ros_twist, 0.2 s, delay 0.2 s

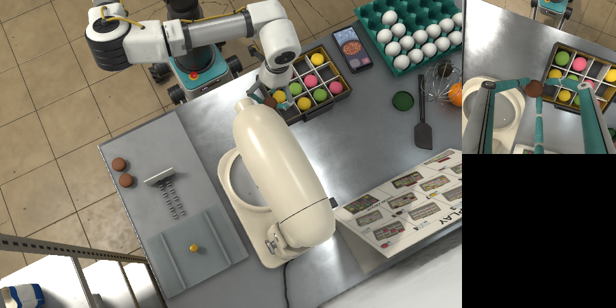R 582 28 109, -1 -1 -100, 23 97 -1, 42, tips 0 -29 199, 20 12 198, -25 15 199. Base. Camera 966 -275 1189, -26 11 -96, 48 87 -3

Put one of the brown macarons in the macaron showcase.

twist: {linear: {x: 0.027, y: 0.061, z: -0.048}, angular: {x: 0.00, y: 0.00, z: -0.04}}
gripper: {position: 0.026}
thumb: {thumb_x: 0.000, thumb_y: 0.000, thumb_z: 0.000}
index: {index_x: 0.000, index_y: 0.000, index_z: 0.000}
middle: {middle_x: 0.000, middle_y: 0.000, middle_z: 0.000}
cmd_vel: {linear: {x: 0.000, y: 0.000}, angular: {z: 0.00}}
